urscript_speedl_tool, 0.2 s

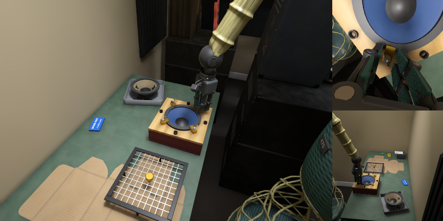R 172 521 644, 0 100 1, -42 -1 91, 28. Camera 644, 2 65 76, 100 -2 0

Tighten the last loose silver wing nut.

speedl(in_tool([-0.002, 0.000, -0.001, 0.02, -0.01, 0.00]), a=5)
rq_move(191)
